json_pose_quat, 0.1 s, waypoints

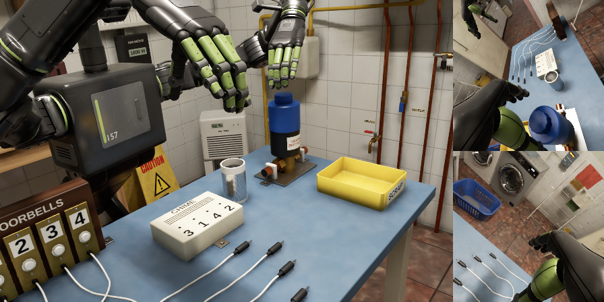R 577 -201 322, 0 0 -100, 100 0 0, 96, tips 15 -12 123, 21 106 124, 4 106 125, -13 107 122, -28 104 102. L 454 221 252, 0 0 -100, -20 98 0, 95, tips 15 9 124, 21 -100 126, 4 -103 125, -12 -104 122, -28 -101 104. Base. Camera 888 -551 430, -59 72 -38, 80 60 -9
{"right": {"position": [0.577, -0.201, 0.322], "rotation": [0.001, -0.707, -0.707, 0.001], "gripper": 0.096, "thumb": [0.015, -0.012, 0.123], "index": [0.021, 0.106, 0.124], "middle": [0.004, 0.106, 0.125], "ring": [-0.013, 0.107, 0.122], "little": [-0.028, 0.104, 0.102]}, "left": {"position": [0.454, 0.221, 0.252], "rotation": [0.002, 0.098, -0.995, 0.001], "gripper": 0.095, "thumb": [0.015, 0.009, 0.124], "index": [0.021, -0.100, 0.126], "middle": [0.004, -0.103, 0.125], "ring": [-0.012, -0.104, 0.122], "little": [-0.028, -0.101, 0.104]}, "base": [0.000, 0.000, 0.000]}

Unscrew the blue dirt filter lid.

{"left": {"position": [0.454, 0.221, 0.222], "rotation": [0.001, 0.101, -0.995, 0.002], "gripper": 0.096, "index": [0.021, -0.102, 0.126], "ring": [-0.013, -0.103, 0.122], "little": [-0.028, -0.103, 0.104]}}
